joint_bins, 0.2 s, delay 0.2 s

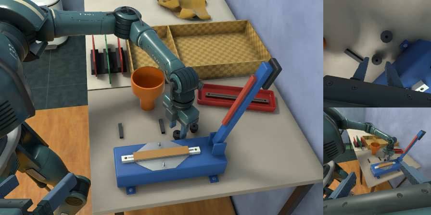R joints 18 60 31 126 -48 88 -46, 301 -243 359, 20 90 -39, 93 -5 38, 110. L joints 77 33 -83 85 -100 89 96, 515 159 48, 0 0 -100, 70 -71 0, 41. Torso joints 429. Base. Camera 517 -490 847, -6 67 -74, 99 13 4

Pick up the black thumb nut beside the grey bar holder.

128 128 128 128 128 128 128 255 125 127 128 126 125 126 148 39 128 128 128 128
